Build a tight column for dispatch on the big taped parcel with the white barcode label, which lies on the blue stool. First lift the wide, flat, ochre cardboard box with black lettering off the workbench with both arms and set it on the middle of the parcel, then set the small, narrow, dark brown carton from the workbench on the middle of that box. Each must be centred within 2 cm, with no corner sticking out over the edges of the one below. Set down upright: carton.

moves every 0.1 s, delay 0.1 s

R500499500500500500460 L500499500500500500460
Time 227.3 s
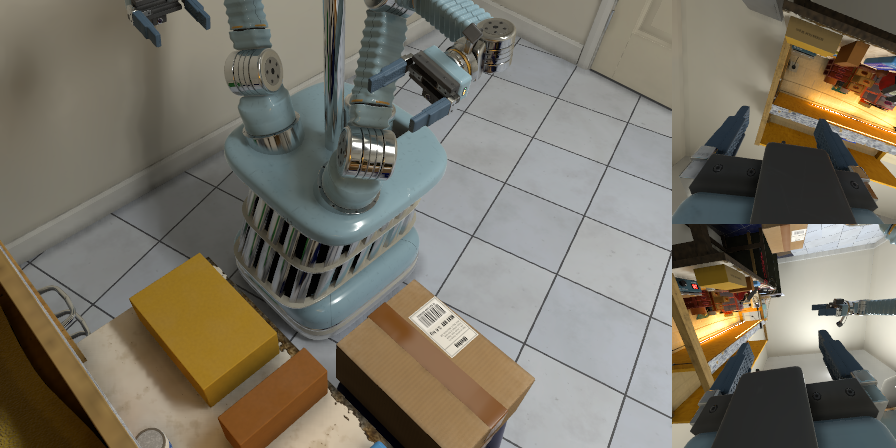C550 R428652492563519425576506565094e434648602 L519651438420508440560514421094e528658542

R500500497500500500460 L499500496500500500460
R500501492500500500460 L496501489499500499460
R500502485499500502460 L492504479496501495460
R499504480498500504460 L489506470491502489460
R498506475497499507460 L487507466486504482460
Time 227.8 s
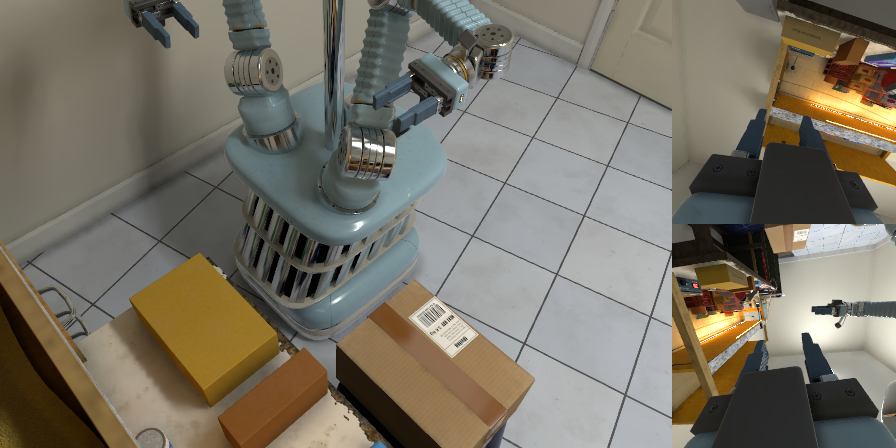C550 R427653487563519425575509565035e432647599 L516652430420510441560504420034e531655537

R497508471495499511465 L487507466482506477466
R497509469493499516500 L488507468479507475500
R497509467492498520500 L488507470478508474500
R497509466491497522500 L489507471478509474500
R497509466491497523500 L489506471479509475500
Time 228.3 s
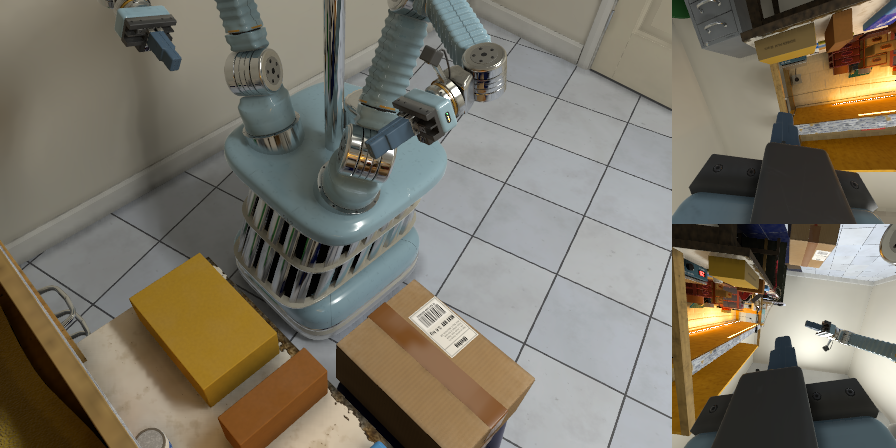C550 R425658471559528424566538565000e427643586 L510657414420525446539452421000e541649523

R497509466491497523500 L489506471479511475500
R496509466491496522500 L489507471479512475500
R496510466492495522500 L489507471479513476500
R496509467492495522500 L489506471479514477500
R497509467493495522500 L489506472479515477500e503492465
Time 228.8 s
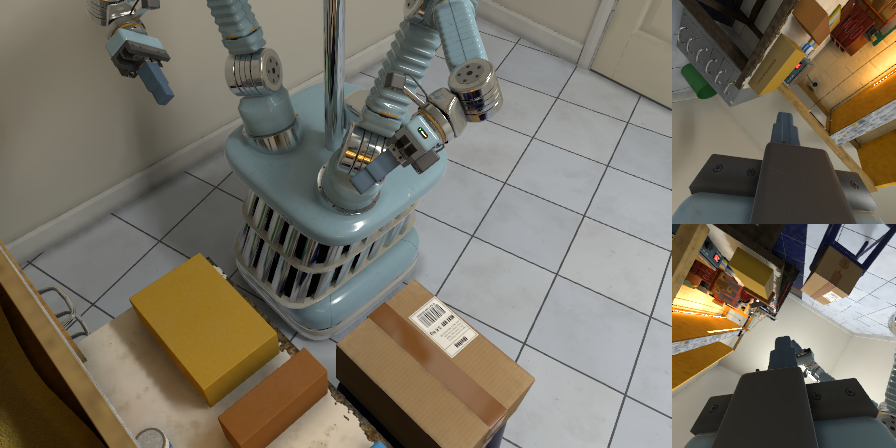C550 R423663453551539424539569561000e422641572 L504661398422540451494418443000e546645506

R497509467493494522500 L489506471479516477500e500493464
R497509467493493522500 L489506472480517478500
R496509467493493523500 L489506472480518478500
R496509467494493522500 L489506472480518479500
R497509468495492522500 L489506472481519479500
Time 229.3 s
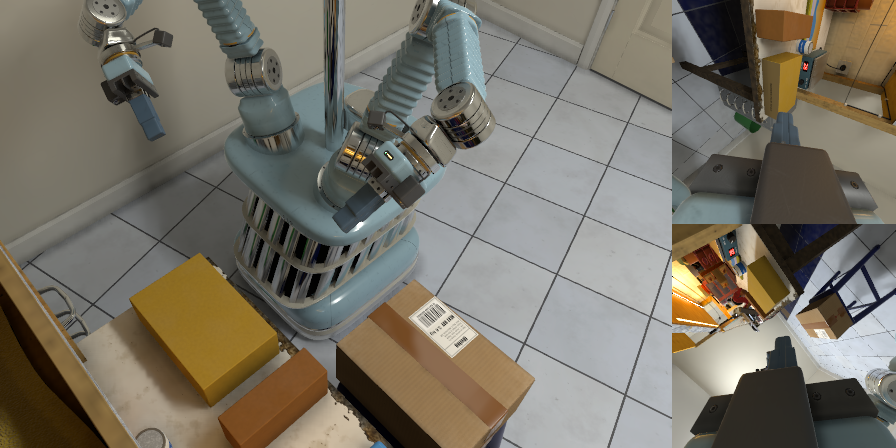C550 R421669435543550425500583555000e419641556 L497665383427553458448416485000e545642487

R497509468495491522500 L489506472482520480500
R497509469495491522500 L489506473482521481500
R497510469496491521500 L489506473481522481500
R498511469496490521500 L489506473482523481500
R498512468496490521500 L488507474483523482500
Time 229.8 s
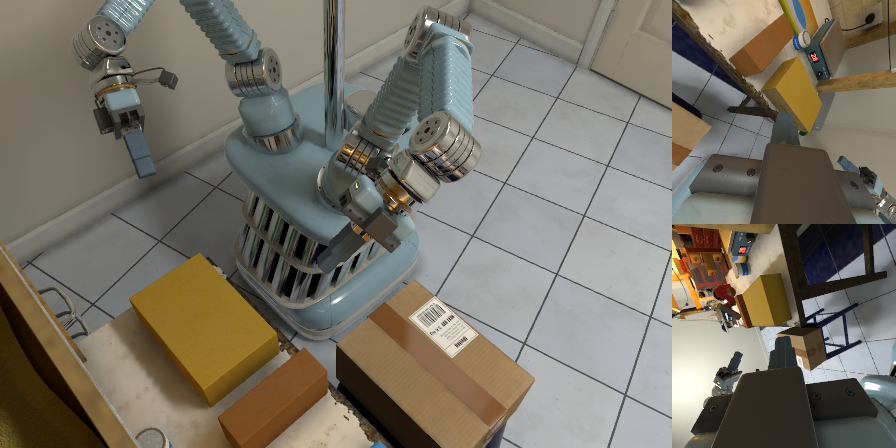C550 R420675417534560427458579546000e419645538 L491669368433566466426442535000e539643467

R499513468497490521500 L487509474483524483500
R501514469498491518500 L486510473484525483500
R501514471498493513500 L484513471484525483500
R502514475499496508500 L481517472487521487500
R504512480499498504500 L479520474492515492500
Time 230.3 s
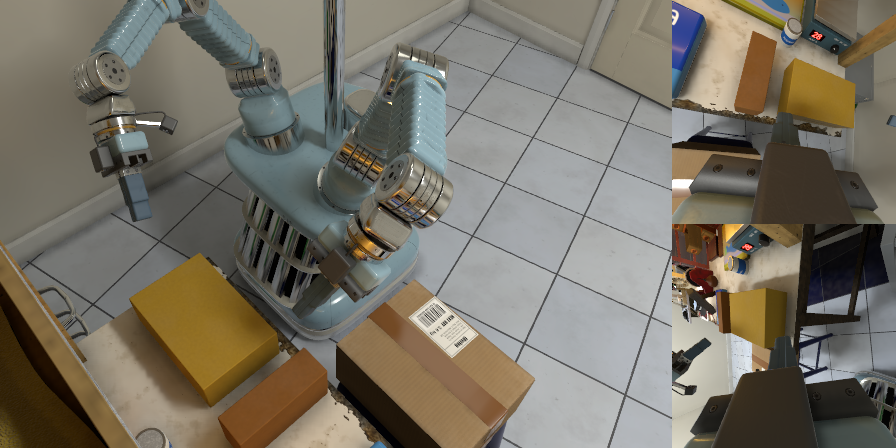C550 R420683401527566430432564535000e420652521 L483676353440576474439478576000e527648447

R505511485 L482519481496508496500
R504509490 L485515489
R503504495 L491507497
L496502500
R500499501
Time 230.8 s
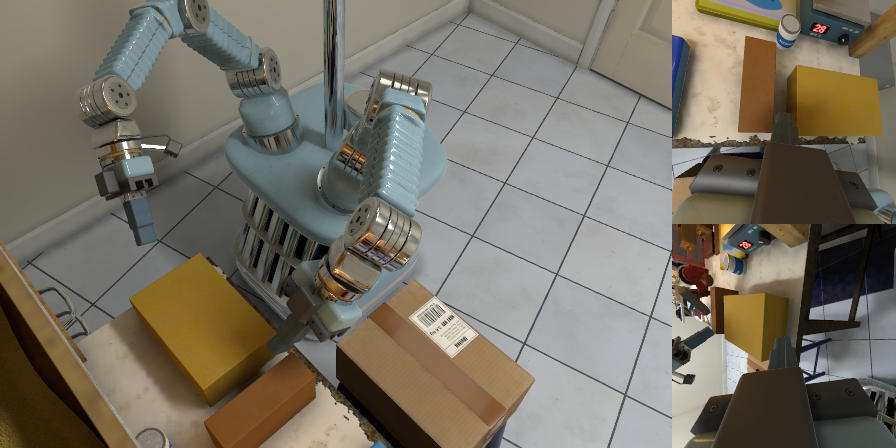C550 R421687396526566430431564535000e421654516 L477683347441577476444483581000e523651440

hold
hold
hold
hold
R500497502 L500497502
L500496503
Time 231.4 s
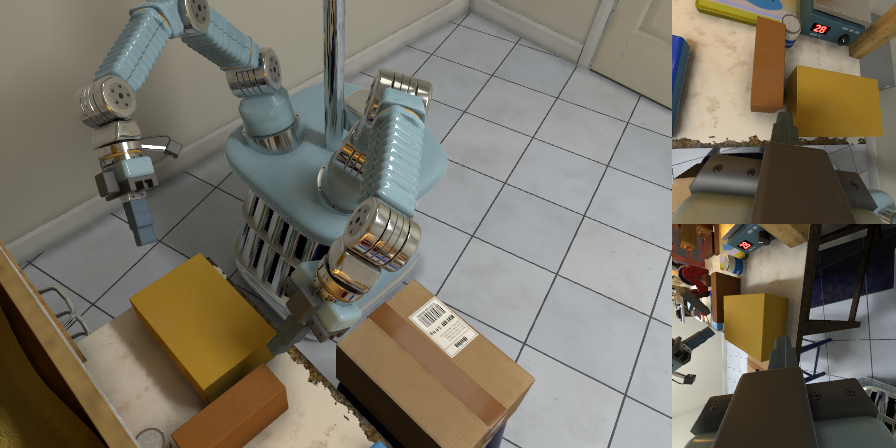C550 R421688396526566430431564535000e421654516 L477684347441577475444483581000e523651440

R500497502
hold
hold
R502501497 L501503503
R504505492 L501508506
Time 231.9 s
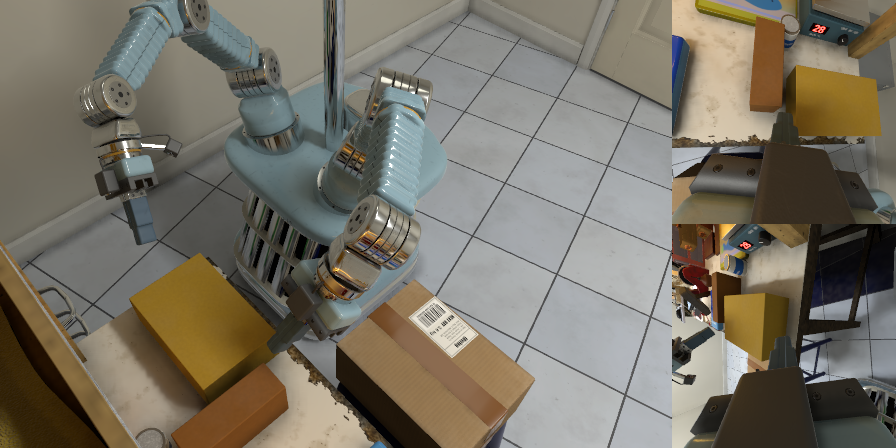C550 R421687396526566430431564535000e421654516 L477684348441577475444483581000e523650441

R508510486 L500514507
R510512481 L497517506
R511515478 L493519504
R510515479 L490517501
R508511484 L490513500
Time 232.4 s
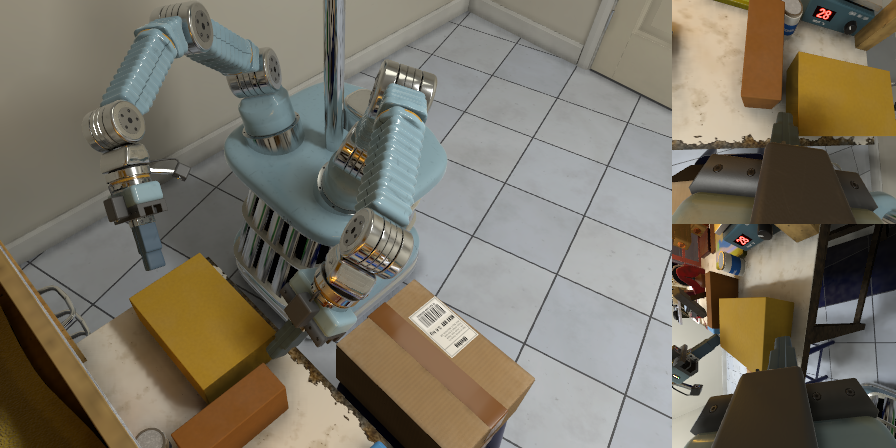C550 R426695386526566430431564535000e423661506 L474693349441577475444483581000e524649443

R507506489 L491510500
R506502493 L493504502
R505500495 L495500505
R505499496 L496498506
R506499496 L494497506500500500500
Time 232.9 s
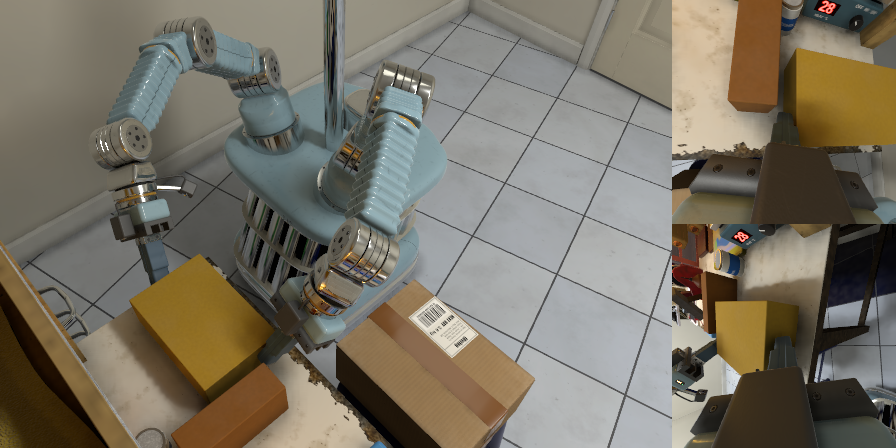C550 R428697381526566430431564535000e425664502 L472696350442577475443484580000e524649443

R506496497 L494495505
R506493498 L494491505
R506486499 L495485505
R506480500 L495480505
R506480499 L495481504
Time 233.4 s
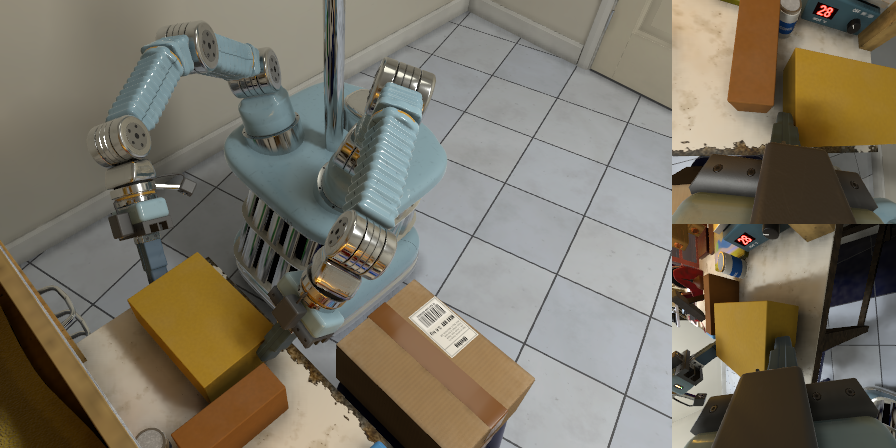C550 R428693381525567430431563536000e426665500 L472692350443578474442484580000e524649444

R506484499 L495484504
R506489499 L495489504
hold
hold
R505497500 L494497505
hold
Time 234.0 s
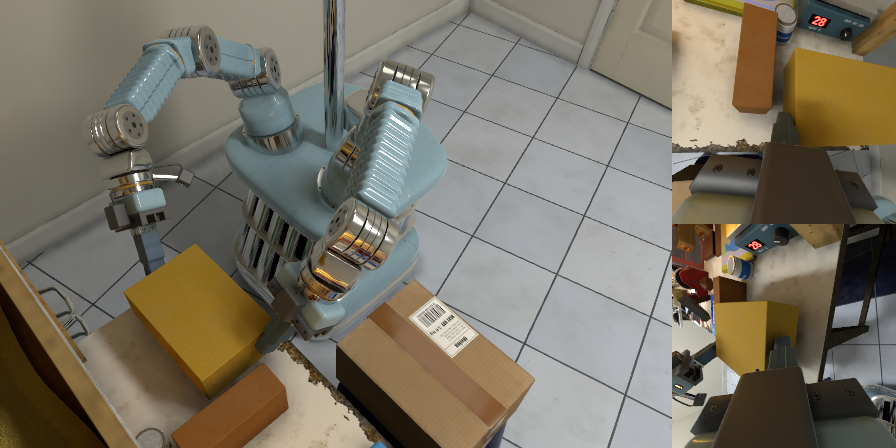C550 R428690381525567430431563536000e426666499 L472689350443578474442484580000e523649444

hold
R508491501 L497491507
R512486504 L501486510
R519482511 L507482517
R527483518 L514483524
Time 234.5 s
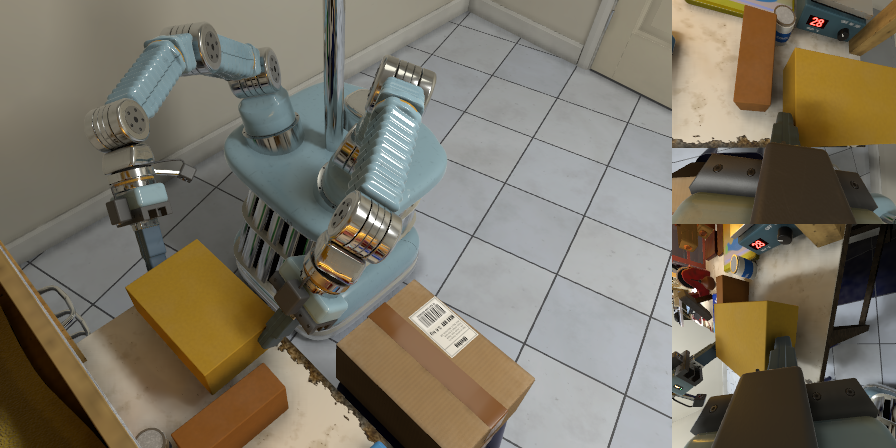C550 R430686383525567430431563536000e428663502 L474685352443578474442485580000e525648446

R536486526499498499500 L523486533
R543491531 L529491539
R546495533499498499500 L532495541500500502500
R547498533499497499500 L534498541
R549501529499496499500 L536502538501500501500
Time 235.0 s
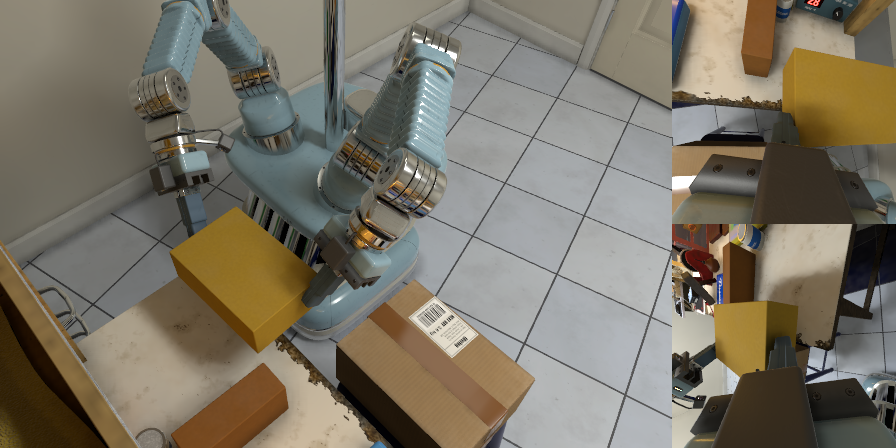C550 R448683398525567430430563535000e433649519 L492682369443577472440485579000e538643464

R551505524499496499500 L539506533501499501500
R553510517499496498500 L541511526501499502500
R555515511499495498500 L543515520502499502500
R555519503 L542520511
R554522497500496499500e525505487 L542523505501499501500
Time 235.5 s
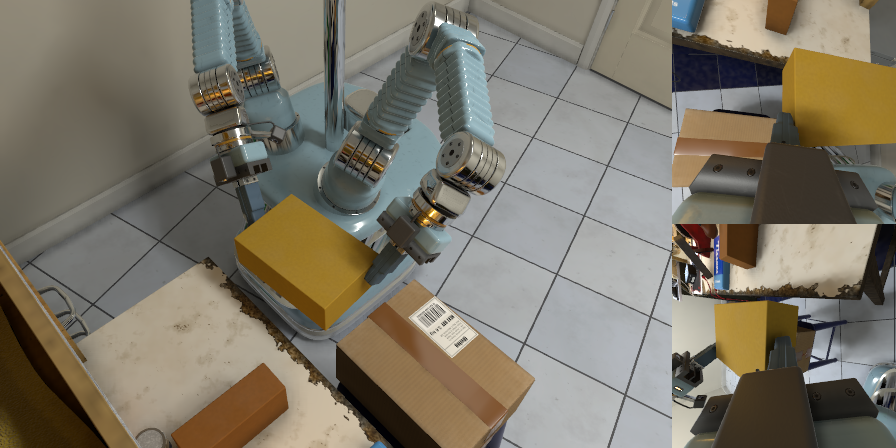C550 R470691405529567432429563532000e440645525 L516689378444577470437484576000e545643476

R553525491499496499500 L541526499501499501500
R551526487499496499500 L539526495501499501500
R550527484499496499500 L538528492501499501500
R550527484498495499500 L538528491501499501500
R550527484 L537528492501499501500
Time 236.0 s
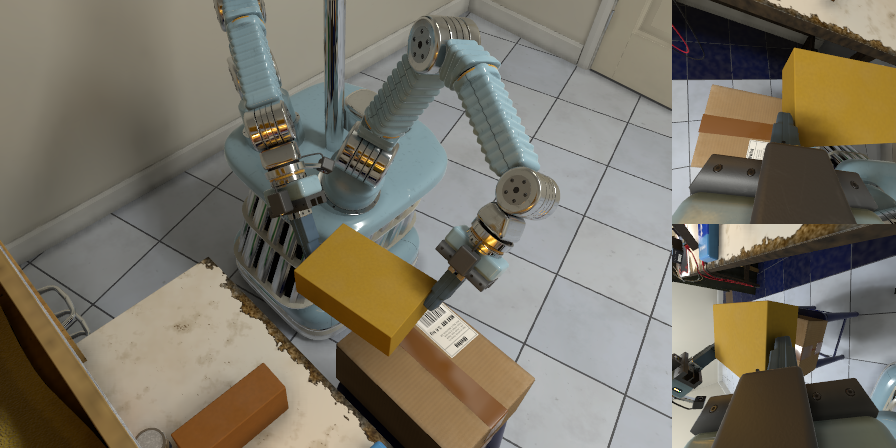C550 R493706399532568434427562529000e453651514 L540704374446578467434485573000e543644467

R550527484498496498500 L538529491501499501500
R549528484498496498500 L537530491501499502500
R548529484 L535532490
R546531486498498499500 L532534491501500501500
R542532488498498499500 L527534491
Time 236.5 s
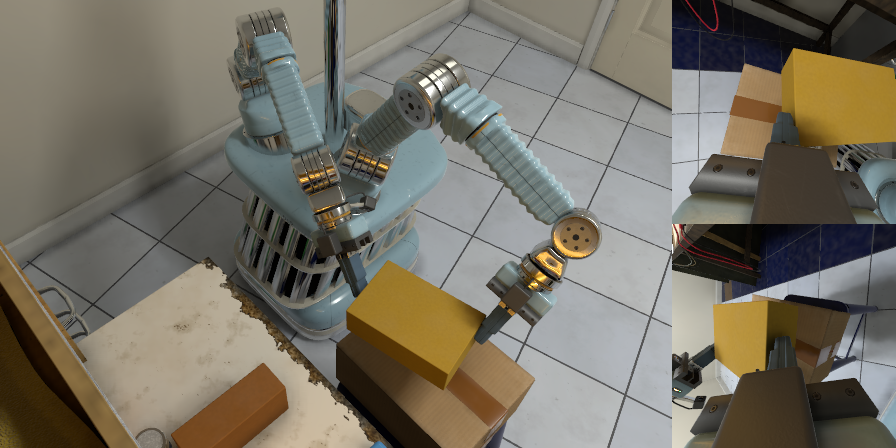C550 R513722390535568435427563526000e466663502 L561721367447578465431485571000e537652442

R533530492 L519532494
R524526495 L510530497
R516519498 L501523500
R511513499 L497515502
R508505500 L494507503
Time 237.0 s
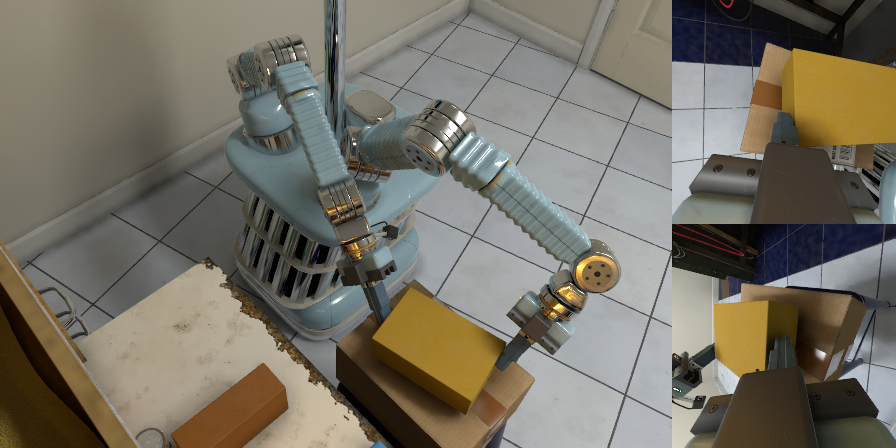C550 R521737388535568435427563526000e471672497 L569735365448578465430485570000e539662431

R507499500
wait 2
L493499502
R508497500 L493500502501503502500
R508498500498500499500 L493502502
R508500500 L493503502
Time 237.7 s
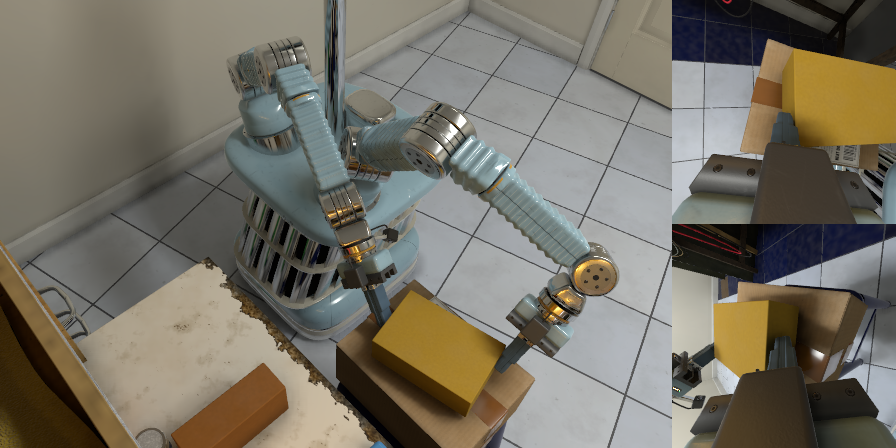C550 R521738388535568435427563526000e472672496 L569736365448578465431485571000e539662430

R508501499 L493504502
R508502499 L493504502
R500498501500500500500 L500497501500500500500
hold
hold
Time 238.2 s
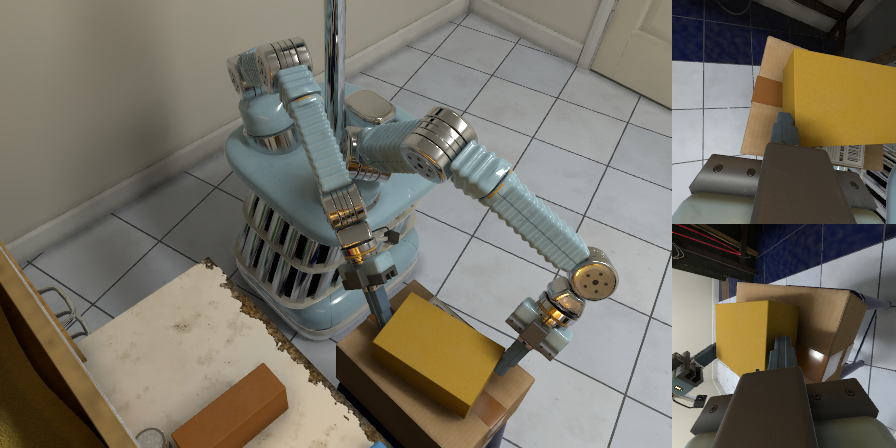C550 R521739388534568435426562527000e472672497 L569738364448578465431486571000e539663430

hold
hold
hold
R496497505 L503497498
R490495510 L510495495
R486486518 L517484501
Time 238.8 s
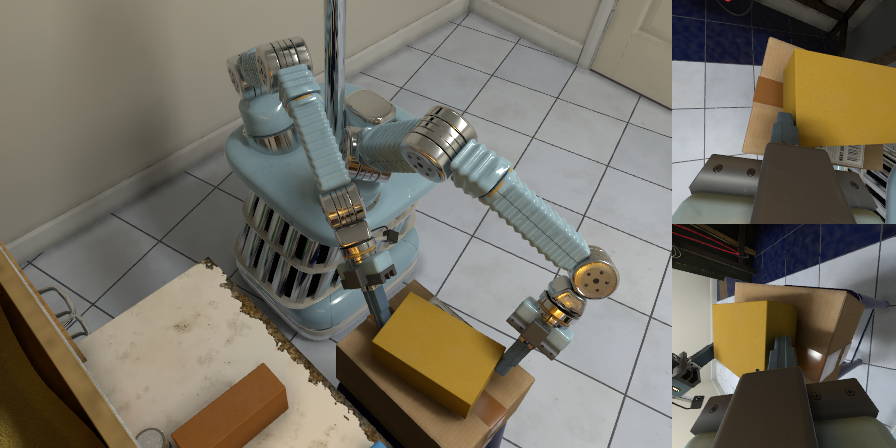C550 R520739389534568435427563527000e470670498 L570737363448578465431485571000e540665428

R484476525 L522473509
R481466532 L526462515
R481464534 L527461516
R487475524 L518474511
L507489505
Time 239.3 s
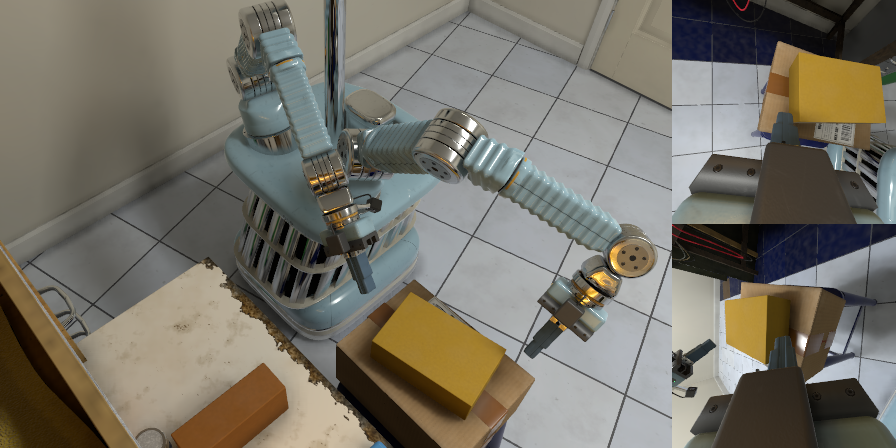C550 R512725403535567434427563526000e462655511 L583722368448578466431485571000e546665431

hold
hold
hold
R495497504500500500540 L494496499500500500540
R491497507500500500540 L487492497500500500540
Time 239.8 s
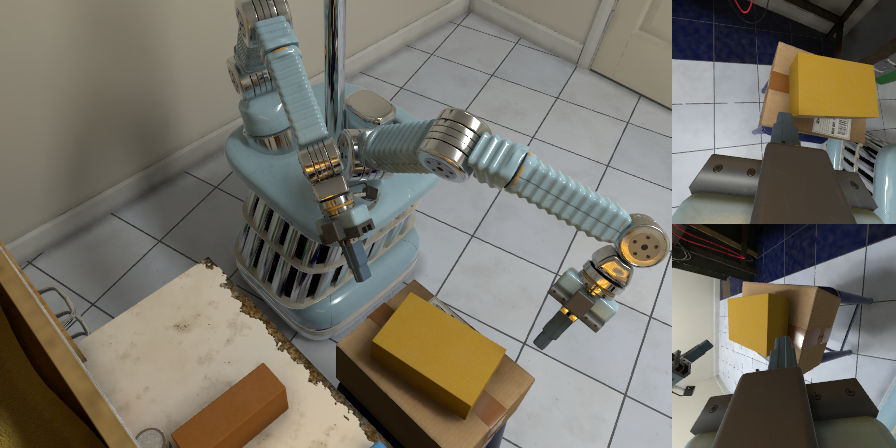C550 R511725404534568435427563526000e462654511 L583722368448578466431485571000e546665431

R486497511500500500540 L477487495499500500540
R483497514500500500540 L470483493499500499540
R479496517500500500540 L463479491499500499540
R475497519500500500540 L457477489499501499535
R472497521500500500537 L454475488499501499500
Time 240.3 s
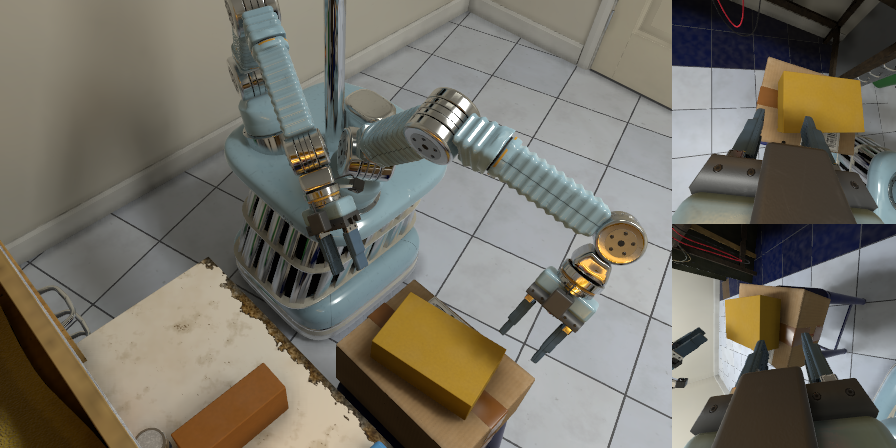C550 R502724410534568435427563527064e453649517 L569715364449578465431487571068e539655439

R470496523 L454475487498501499500
R468496524 L455475488498500499500
R468497524 L455476488498500499500
R468497524 L454476488498501499500
R468497524 L454475488498501499500
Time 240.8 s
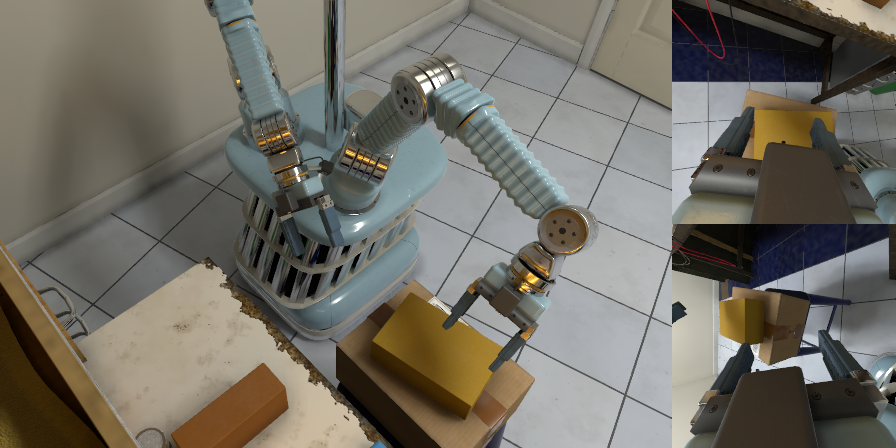C550 R486723422534567435427563526094e439644527 L545703358450578463431490572081e535648450

R468497524 L454475488498501498500
R468497524 L455475488
R468497524 L454476488498500499500
R468498524 L454476488498500499500
R468498524 L454475488498501499500
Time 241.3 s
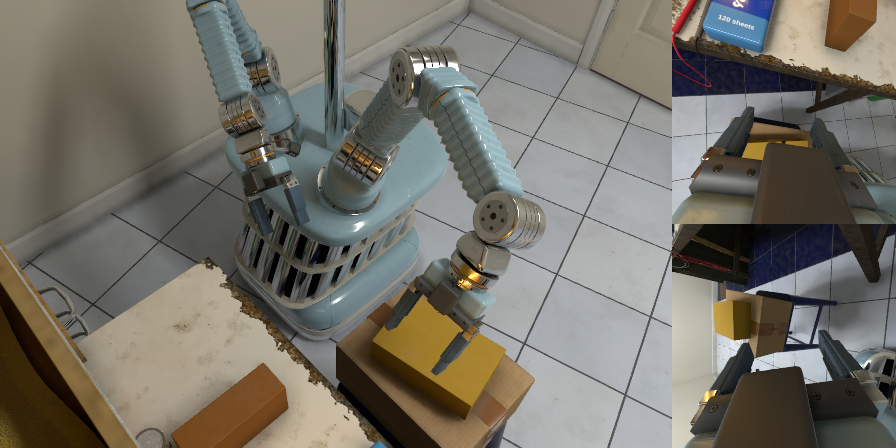C550 R470722434534567434427563526094e425642540 L521692351452579462432494573081e533646452

R468497524 L454476488498501499500
R468497524 L454476488498501499500
R468498524 L455477488498501499500e477503486
R468498524 L454478487498501499500
R468498523 L453480486498500499500
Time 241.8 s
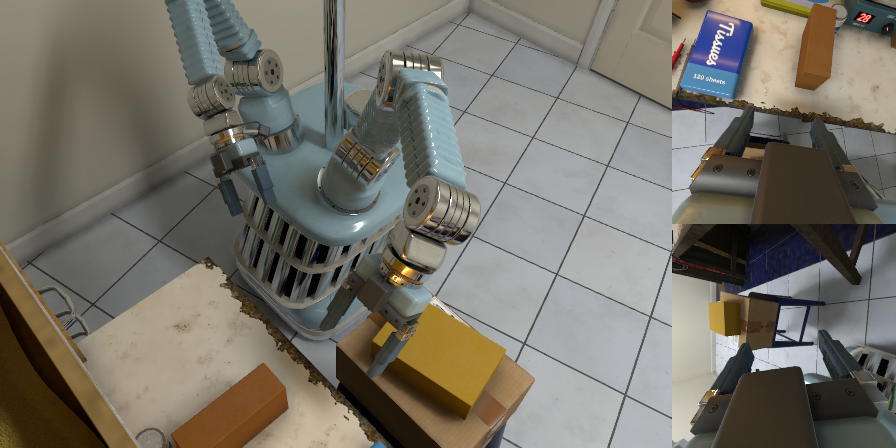C550 R453722447534567435427563526094e415643555 L497680344453579460433497574081e523647446

R471498522 L454485484498500499500
R473498520 L453490483
R477498518 L459499483
R480498515 L467507485499500500500
R485498512 L480510488
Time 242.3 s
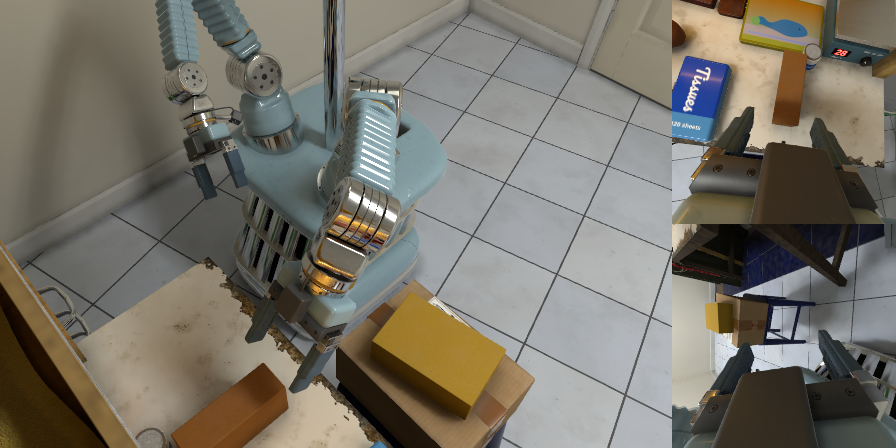C550 R440721457534567435427563527094e414643567 L474676336454579459433500575081e509654435

R488498509 L489510492
R494499505 L496505497
R498499503 L498501500
hold
hold
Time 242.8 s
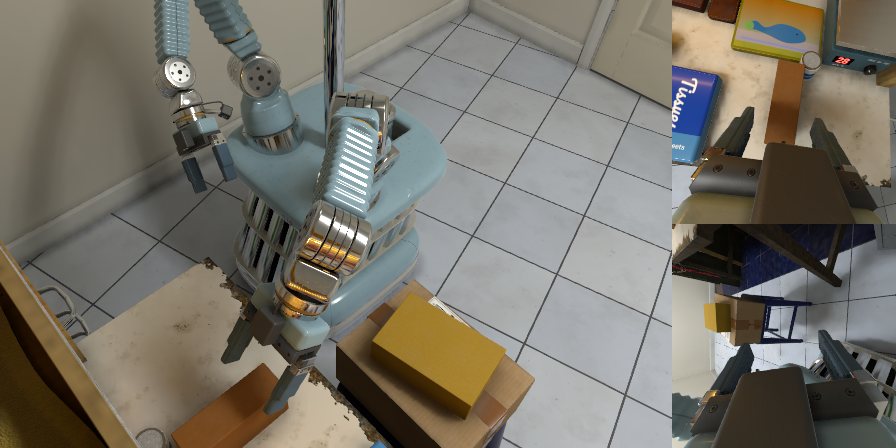C550 R436721460534568435427563527094e415643569 L470680333454579459433500574081e507656433

hold
L497503499500500500497
L494509496
L489518491500500500497
L486523487
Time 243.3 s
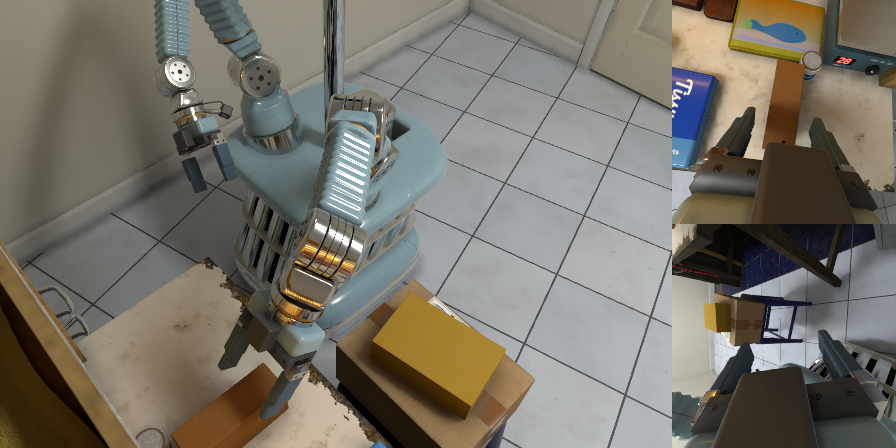C550 R436721460534568435427563527094e415643569 L467684331454579459433500575076e506657432

L483527485500500500497
L484526486
L487520490500500500497
L492513493
L496505497499500500497
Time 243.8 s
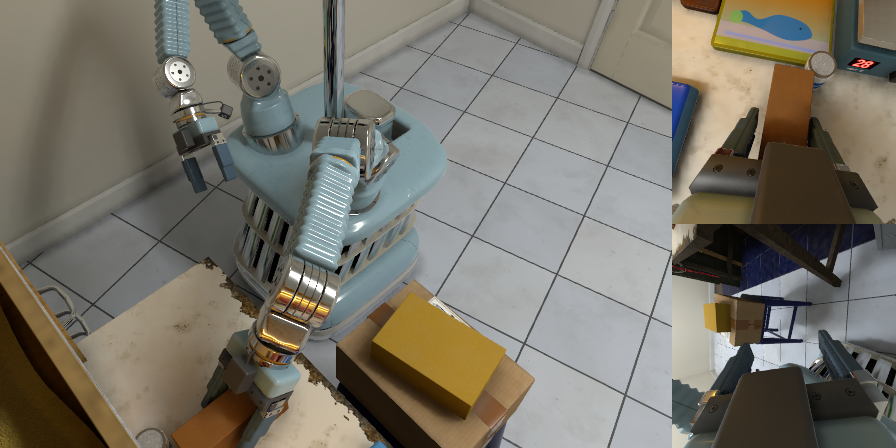C550 R436721460534568435427563527094e415643569 L460697324454579459433500575070e501663426

hold
L500497502500500500497
L500498502500500500500
L500498501
hold
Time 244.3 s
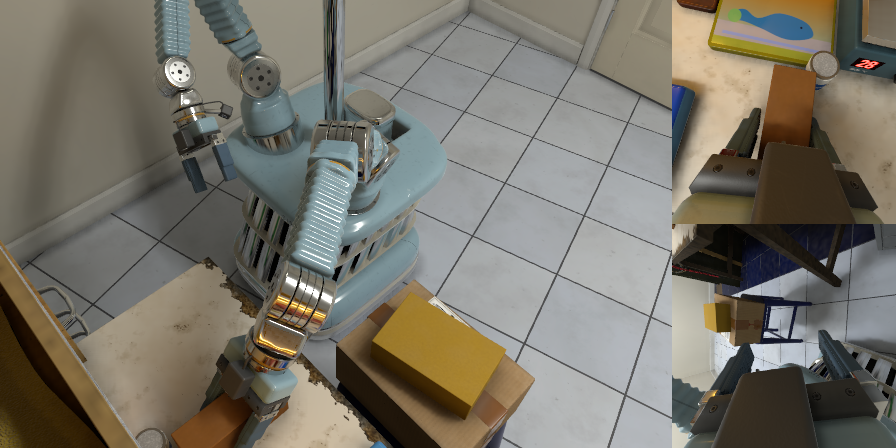C550 R436721460534568435427563527094e415643569 L460698324454579459433500575064e501663426

L500498501500500500497
hold
L500498501500500500497
hold
L500498501500500500497
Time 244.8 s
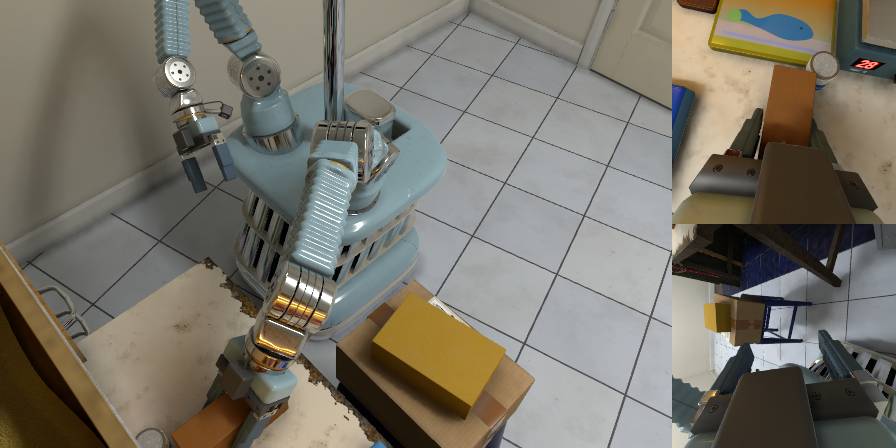C550 R436721460534568435427563527094e415643569 L459698324454579459433500575058e501664426

hold
L500498501500500500497
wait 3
L501494502
L503488504
L508480509
L516475517
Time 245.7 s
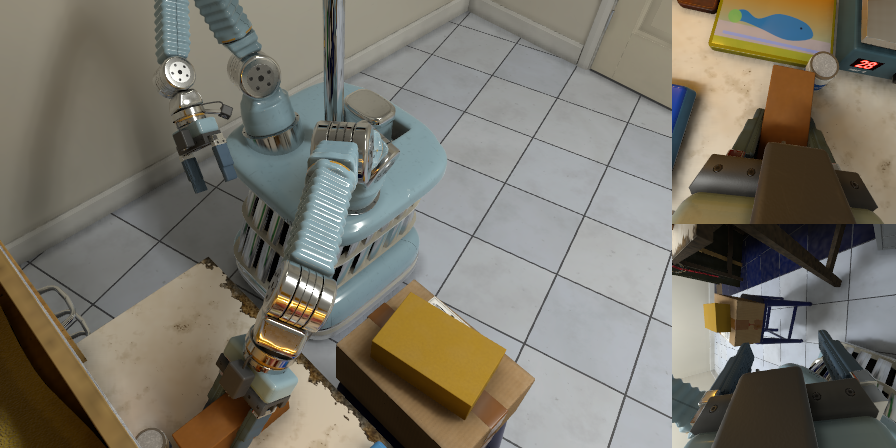C550 R436721460534568435427563527094e415643569 L460696324454579459433500575054e502662427

L526476525499498500500
L534484531500493500500
L536492532500488500500
L533496528500484500500
L530497522500482500500
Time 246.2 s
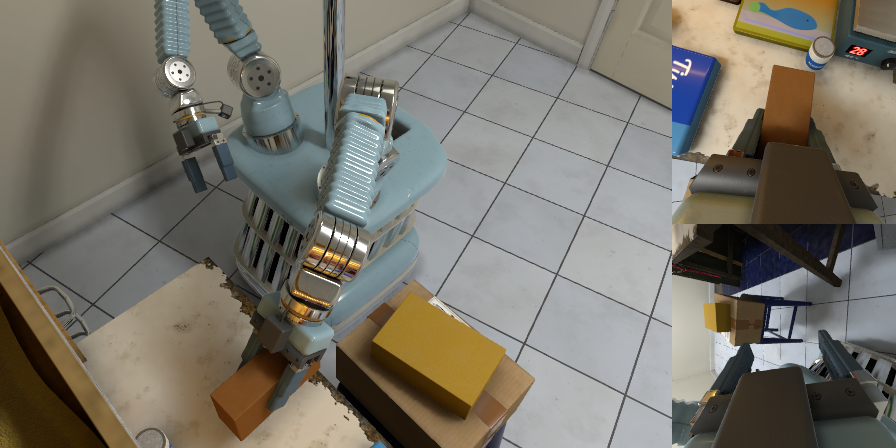C550 R436721460534568435427563527094e415643569 L475689337459578453425500566054e515647445

L529496519500481500500
L529496517501481500500
L529495517500481500500
L529496516500481500500
L530496516500481500500
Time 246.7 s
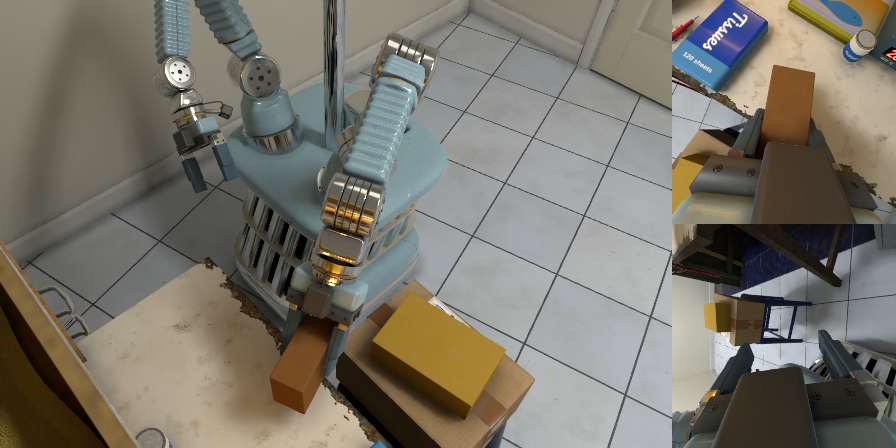C550 R436721460534568435427563527094e415643569 L490688346477578442407500537054e531644456

L530496516501481500500
L530494515500481500500
L531494515500480499500e521504508
L532495515500480499500
L531495515500480500500
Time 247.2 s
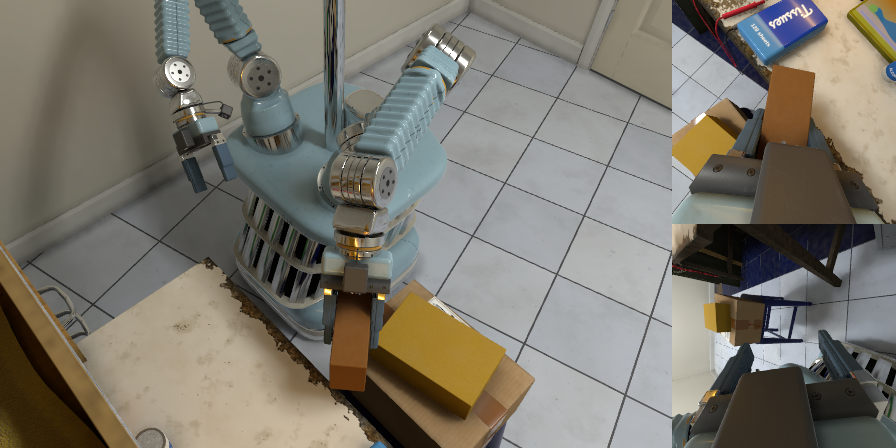C550 R436721460534568435427563527094e415643569 L506687353498578438400500503054e544646461

L532495515500480500500
L531495515501481500500
L531495515501481500500
L531497516500481500500
L532499516500480500500
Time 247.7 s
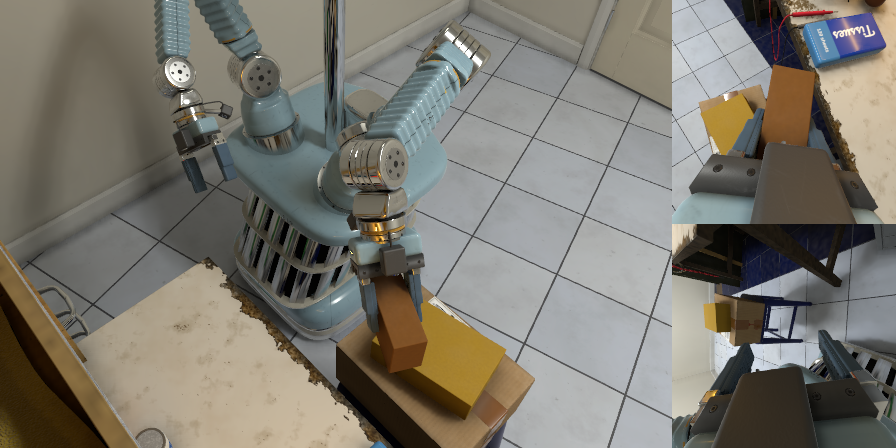C550 R436721460534568435427563527094e415643569 L522686360519579441405499469054e549647466

L530502515500480500500
L529506515501480500500
L528510515501481500500
L526513514500481499500
L523520513500481499500
